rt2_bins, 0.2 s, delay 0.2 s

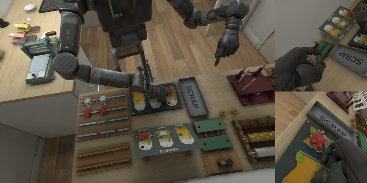R 431 52 4, 0 0 -100, 24 97 0, 12, tips 17 27 107, 18 66 108, 6 43 74, -10 41 66, -21 39 59. L 392 384 162, 23 -16 -96, -80 54 -28, 0, tips 33 -78 94, 29 -110 122, 6 -40 64, -10 -38 59, -22 -38 55. Base. Camera 786 -104 747, -50 6 -86, 28 96 -9

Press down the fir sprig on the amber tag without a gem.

0 129 125 130 125 129 128 217 128 128 128 128 128 128 128 128 128 128 128 128 128 128 128 128 128 128 128 128 128 255 128 128 128 128 128 128 128 128 128 128 128 128 128 128 128 128 128 128
